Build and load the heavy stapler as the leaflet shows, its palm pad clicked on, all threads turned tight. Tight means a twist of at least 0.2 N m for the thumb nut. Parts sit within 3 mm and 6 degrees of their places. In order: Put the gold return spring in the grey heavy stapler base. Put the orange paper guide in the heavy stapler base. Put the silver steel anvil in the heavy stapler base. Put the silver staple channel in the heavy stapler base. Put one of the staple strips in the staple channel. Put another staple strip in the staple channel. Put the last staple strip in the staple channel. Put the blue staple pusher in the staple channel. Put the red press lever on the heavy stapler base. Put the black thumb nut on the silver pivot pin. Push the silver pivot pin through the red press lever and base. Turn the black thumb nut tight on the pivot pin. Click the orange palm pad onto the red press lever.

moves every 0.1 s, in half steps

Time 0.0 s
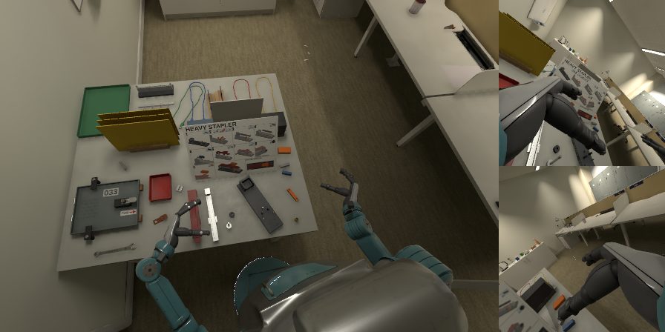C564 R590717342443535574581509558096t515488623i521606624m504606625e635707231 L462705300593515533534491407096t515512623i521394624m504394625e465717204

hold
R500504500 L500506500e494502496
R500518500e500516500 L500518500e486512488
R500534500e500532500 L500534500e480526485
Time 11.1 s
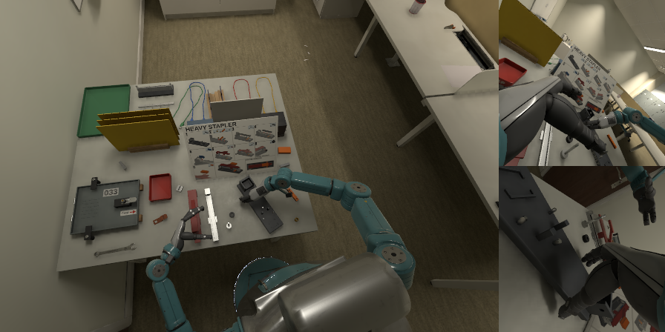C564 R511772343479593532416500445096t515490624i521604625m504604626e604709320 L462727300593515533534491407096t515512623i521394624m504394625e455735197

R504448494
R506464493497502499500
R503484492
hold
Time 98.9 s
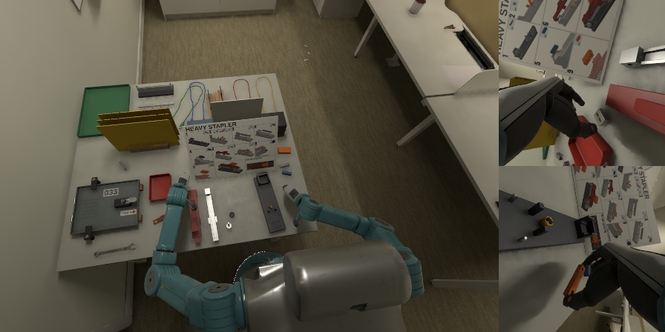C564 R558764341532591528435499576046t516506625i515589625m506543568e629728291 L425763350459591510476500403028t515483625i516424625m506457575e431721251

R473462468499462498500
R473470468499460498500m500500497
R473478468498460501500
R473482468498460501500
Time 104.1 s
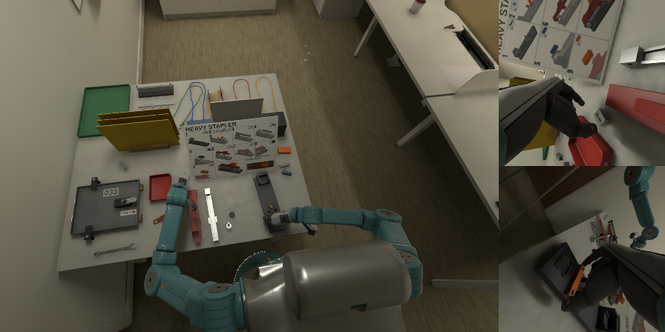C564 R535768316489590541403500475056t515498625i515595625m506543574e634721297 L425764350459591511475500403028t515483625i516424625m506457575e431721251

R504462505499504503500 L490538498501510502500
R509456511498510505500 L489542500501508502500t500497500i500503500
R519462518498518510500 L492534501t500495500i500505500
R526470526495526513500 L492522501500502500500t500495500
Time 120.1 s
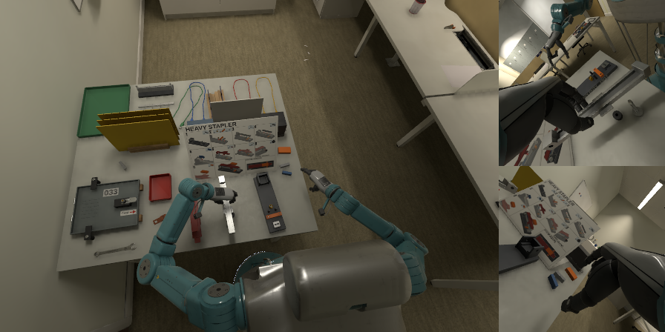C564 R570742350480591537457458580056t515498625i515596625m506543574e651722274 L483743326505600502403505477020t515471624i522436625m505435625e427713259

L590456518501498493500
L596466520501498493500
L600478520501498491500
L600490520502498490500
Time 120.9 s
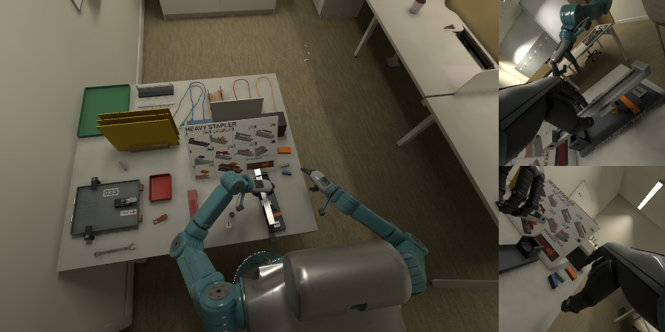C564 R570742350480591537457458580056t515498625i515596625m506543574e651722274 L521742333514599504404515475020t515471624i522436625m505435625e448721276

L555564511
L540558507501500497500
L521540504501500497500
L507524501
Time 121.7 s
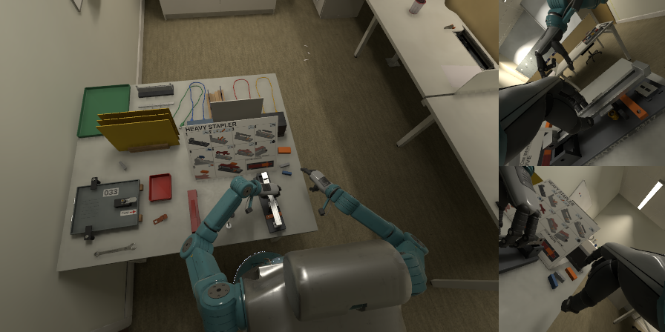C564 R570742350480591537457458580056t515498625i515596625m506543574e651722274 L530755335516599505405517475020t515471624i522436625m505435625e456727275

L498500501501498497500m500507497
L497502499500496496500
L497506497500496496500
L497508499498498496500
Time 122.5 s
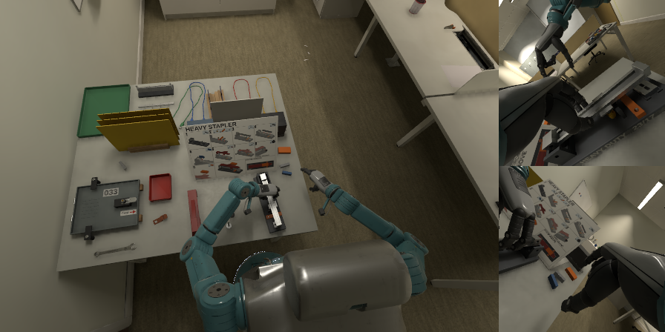C564 R570742350480591537457458580056t515498625i515596625m506543574e651722274 L530759335520598504406520473020t515471624i522437625m504436625e456728273

L499508503
L498508505
L500508504
L501508502
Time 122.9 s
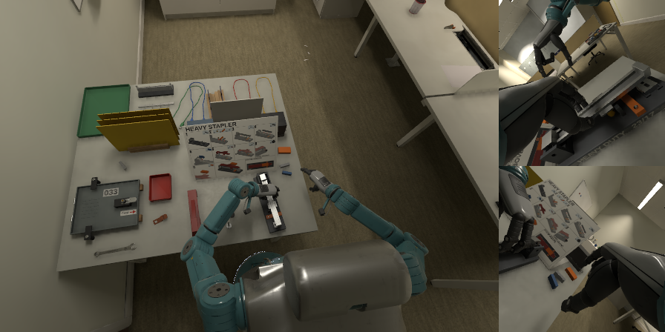C564 R570742350480591537457458580056t515498625i515596625m506543574e651722274 L529761336520598503406520473020t515471624i522437625m504436625e457728273

L498506501
L494504501
L496502500497500508500
L500502500495500519500
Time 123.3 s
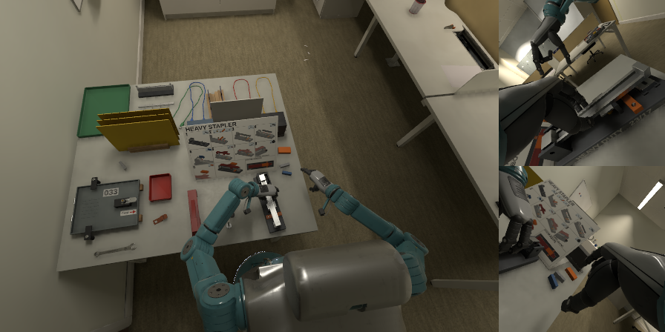C564 R570742350480591537457458580056t515498625i515596625m506543574e651722274 L529762336516599501405516472020t516471624i522436625m504436625e457728273

L505504502495500524500
L507506501496500521500
L504506500499500513500
L504504500502500506500
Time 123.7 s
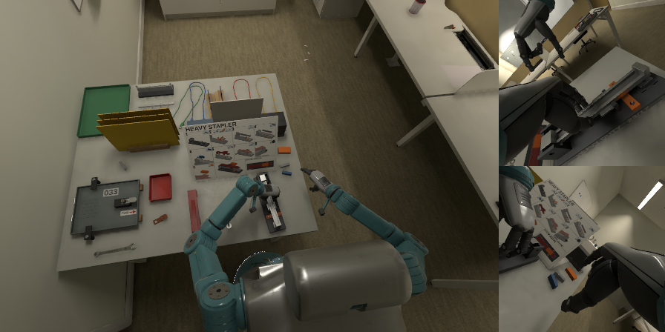C564 R570742350480591537457458580056t515498625i515596625m506543574e651722274 L529763336503600500404503472020t516471624i522436625m504436625e459726277

L502504499503500503500
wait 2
L500502500t502485496i499510497m500505498
Lt501495499i500503499m500502499
Lt500501500i500499500m500499500
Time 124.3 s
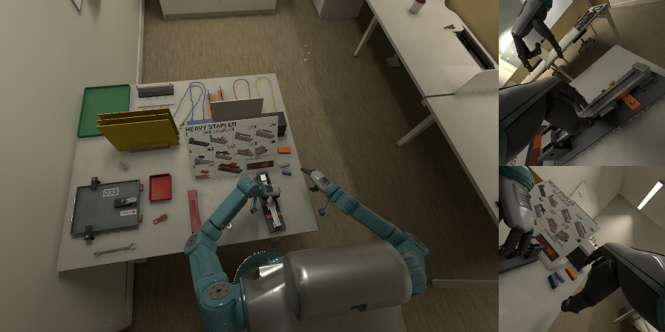C564 R570742350480591537457458580056t515498625i515596625m506543574e651722274 L530764336502600501404502472021t516472624i522436625m504435625e460726277

Lt500501500i500499500m500499500
Lt500502500i500498500m500498500
Lt500502500i500498500m500498500
Lt500505500i500495500m500495500
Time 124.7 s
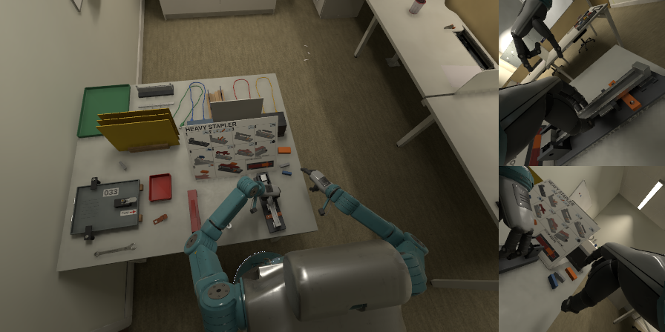C564 R570742350480591537457458580056t515498625i515596625m506543574e651722274 L530764336502600501404502472025t516473624i522434625m504433625e460726277

Lt500504500
hold
Li499499500
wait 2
L500484500
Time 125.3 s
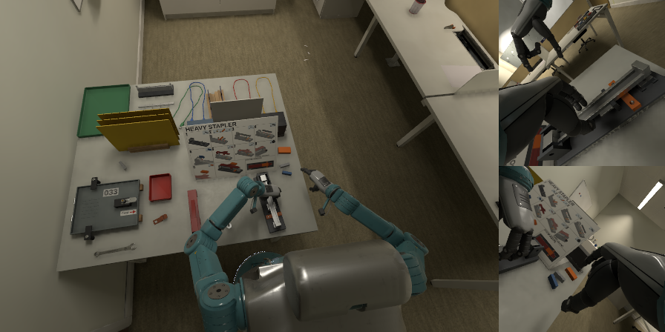C564 R570742350480591537457458580056t515498625i515596625m506543574e651722274 L530764336502600501404502472033t515477624i521429625m504429625e460726277

L500466500
L498458501
L500462500
L500478500
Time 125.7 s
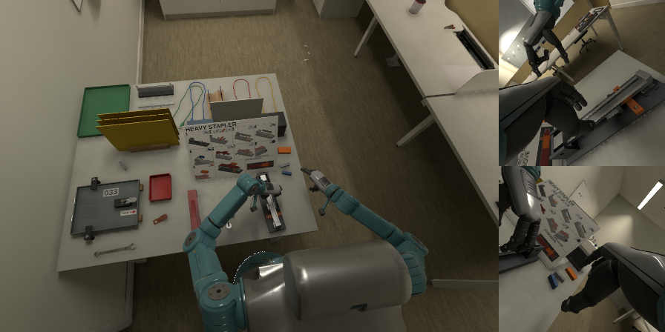C564 R570742350480591537457458580056t515498625i515596625m506543574e651722274 L529757336502600501404502472033t515477624i521429625m504429625e459724279

L500492500
hold
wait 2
Lt500504501i500495501m500504498
Lt499514502i498483502m500517487
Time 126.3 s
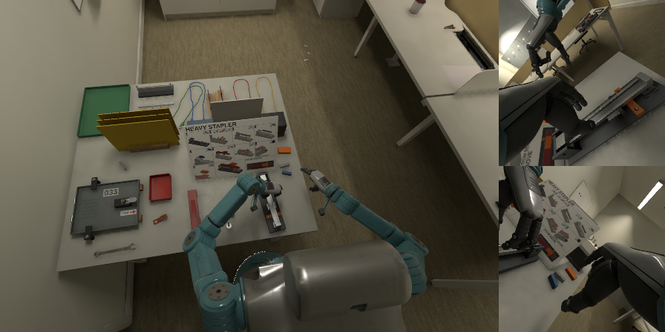C564 R570742350480591537457458580056t515498625i515596625m506543574e651722274 L529755336502600501404502472034t515478625i521428626m504430625e459724280

Lt500526501i496472500m501526469
Lt500529498i495472497m502523460
Lt500522496i496482496m501510468
Lt500511497m501502480
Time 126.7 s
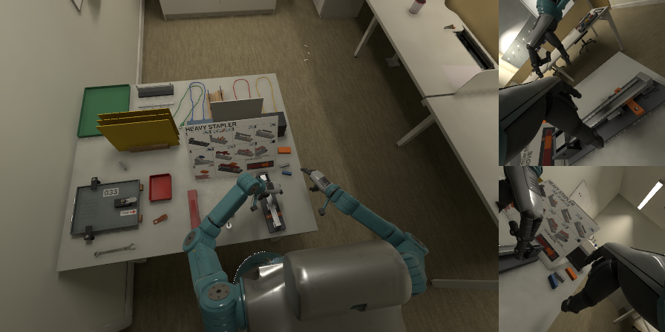C564 R570742350480591537457458580056t515498625i515596625m506543574e651722274 L529755336502600501404502472065t515508624i516397625m506457584e459724280

hold
Li500499500m500500495
Lm500500498
hold
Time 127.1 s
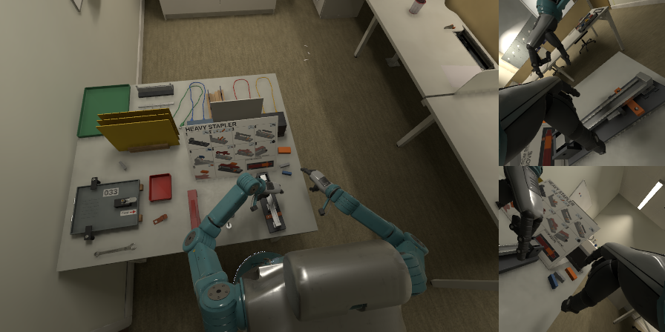C564 R570742350480591537457458580056t515498625i515596625m506543574e651722274 L529755336502600501404502472072t515512623i515394624m506457575e459724280

hold
L484498503501498502500t500492502i500503501
L464498507503494501500t500487502i500508502
L435496511503490503500t500484501i500511501
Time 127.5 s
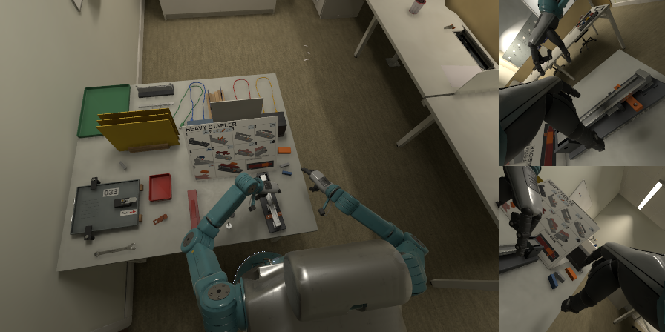C564 R570742350480591537457458580056t515498625i515596625m506543574e651722274 L526755336501600502405502470063t515506625i515398625m506457574e456724279

L410496515507486506500i500512501
L396494517508484508500t500491500i500511500
L392494516508484508500t500490500i500512500
L390494517509482507500t500487500i500511500
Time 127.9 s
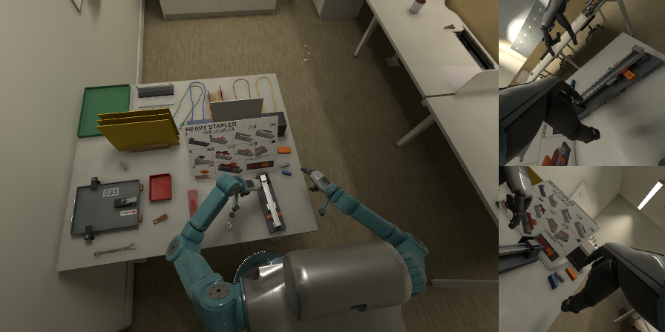C564 R570742350480591537457458580056t515498625i515596625m506543574e651722274 L505754340496600507408499460041t515491625i515413626m506457574e444721272

L390496517509482507500t500489500i500511500
L390496517508482508500t500491500i500512500
L391494519508482508500t500492500i500512500
L391494519508482508500t500500499i500503499
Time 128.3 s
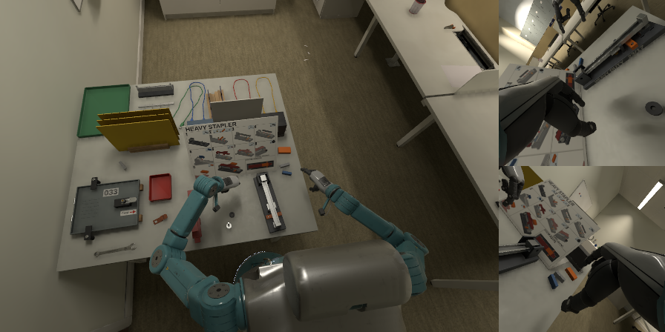C564 R570742350480591537457458580056t515498625i515596625m506543574e651722274 L481753344490599513415498448022t515479625i516428626m506457574e433716265

L388494518508482509500t501492498i501509498m500500498
L389494520510482509500t500497500i499503500m500499500
L391496519509482507500t500496500i500504500m500500499
L390496517508482508500t501491498i501510498m500500498
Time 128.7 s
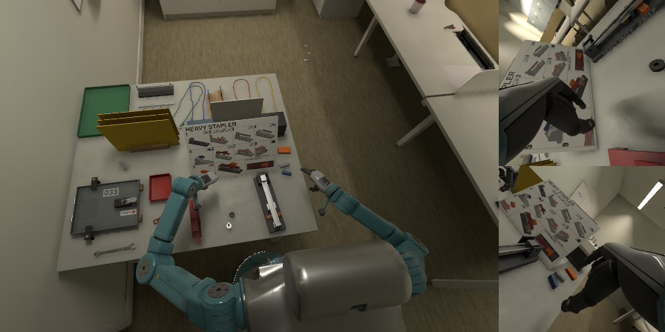C564 R570742350480591537457458580056t515498625i515596625m506543574e651722274 L456751348483597517423498437015t515474624i515433625m506456574e426712259

L390494517508482508500t499500500i500501500m500500501
L391494519509482507500t499502501i499497501
L391494519508482509500t499504501
L391494519508482509500
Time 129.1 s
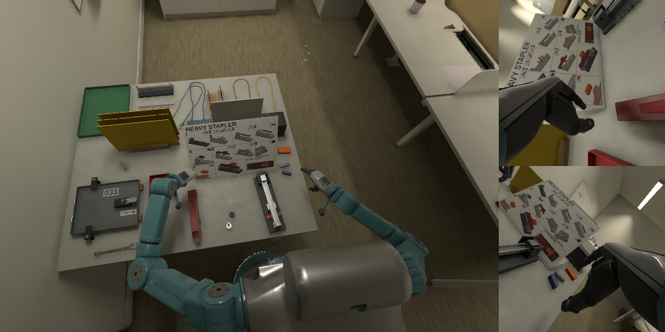C564 R570742350480591537457458580056t515498625i515596625m506543574e651722274 L432750352475595520432498427014t515474624i515433625m506456574e422708256

L391494519510482509500
L394496517509484507500
L404496515508484508500
L428496514505488507500
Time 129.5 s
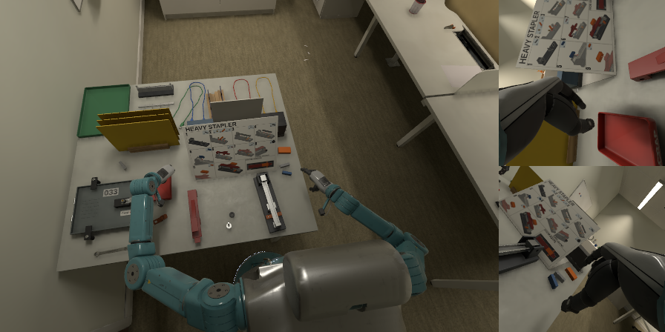C564 R570742350480591537457458580056t515498625i515596625m506543574e651722274 L409749356467592523442499419014t515474624i515433626m506456574e421705258

L454498509504492505500
L477498503
L494500501
hold
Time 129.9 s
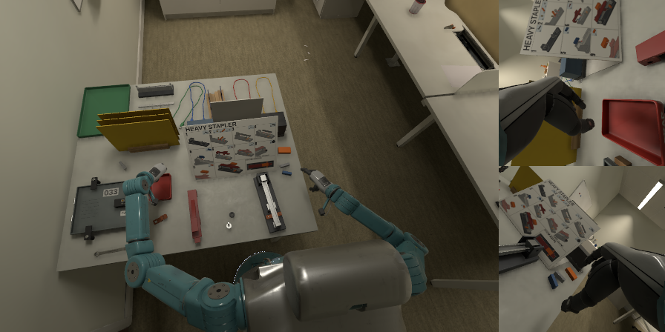C564 R570742350480591537457458580056t515498625i515596625m506543574e651722274 L402748357465591523445500417015t515474624i515433626m506456574e421704259

hold
L500500500
B499505498
B498515493
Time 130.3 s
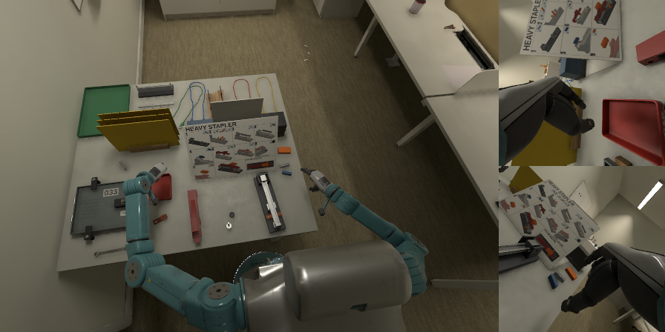C564 R570742350480591537457458580056t515498625i515596625m506543574e650722274 L403748357465591523445500417015t515474624i515433626m506456574e421704259

B497526488
B496536485
B495544481
B494551477
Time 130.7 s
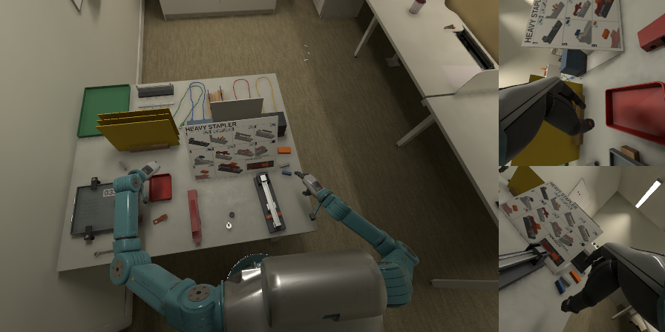C564 R561742345482591538461458582056t515498625i515596625m506543574e637722265 L394748360466591525441500419015t515474624i515433626m506456574e407704261

B494557475
B493561473
B493564471
B493565471
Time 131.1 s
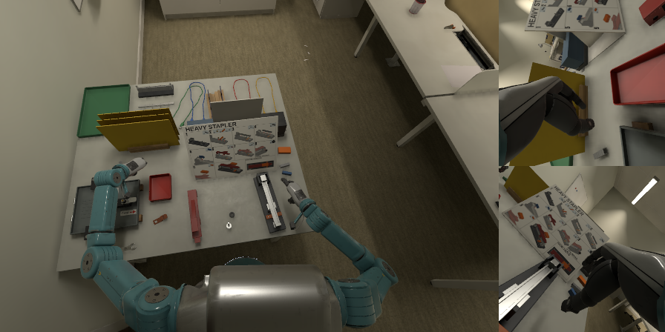C564 R543742336485591540468458585056t515498625i515596625m506543574e613722250 L378748366468591528434500425015t515474624i515433626m506456574e384704266

B493564472
B494561473
B494557474
B494551477
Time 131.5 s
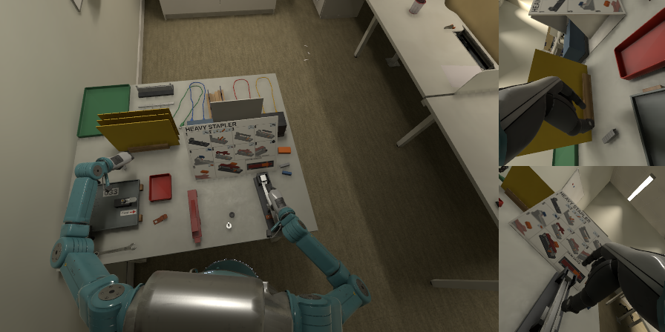C564 R525742330489591541475458587056t515498625i515596625m506543574e587722238 L363748373471591530428500431015t515474624i515433626m506456574e360704273

B495544481
B496535484
B497526488
B498516493
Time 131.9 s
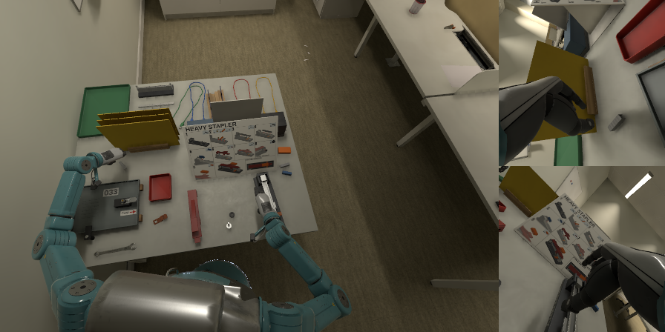C564 R514742326491591541480458588056t515498625i515596625m506543574e571722231 L354749378472591532424500435015t515474624i515433626m506456574e346704278

B499506497
hold
hold
hold
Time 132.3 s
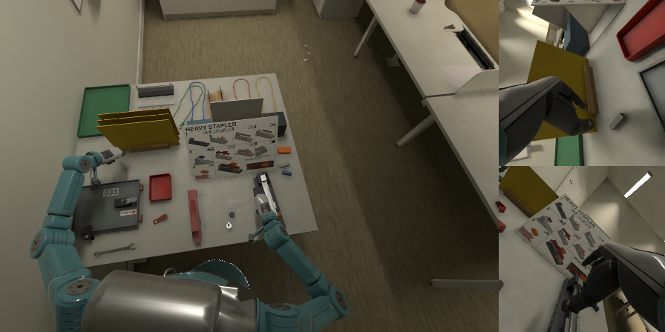C564 R513742326491591541480458588056t515498625i515596625m506543574e570722230 L354748378472591532424500435015t515474624i515433626m506456574e345704278

hold
hold
hold
L497512499
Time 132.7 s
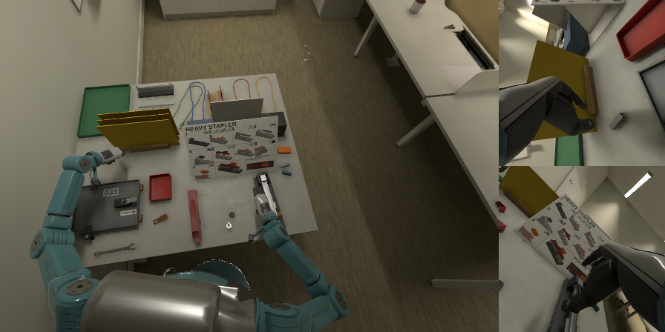C564 R513742326491591541480458588056t515498625i515596625m506543574e570722230 L354748378472591532424500435015t515474624i515433626m506456574e345704278

L492528501
L487548501500498500500
L485558500
L489552500500498500500
